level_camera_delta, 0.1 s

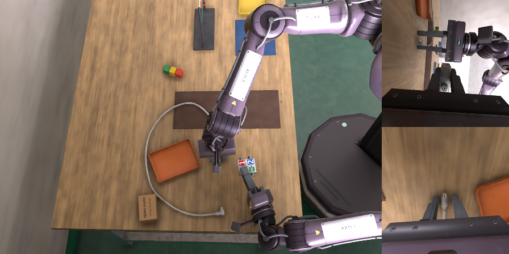R -30 1251 470, 0 100 -1, -100 0 -9, 29. L 52 1177 394, -32 0 95, 1 -100 0, 19. Camera 2024, -9 90 42, 100 10 0

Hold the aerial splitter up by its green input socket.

R499495500500500500501 L500500500500500500481
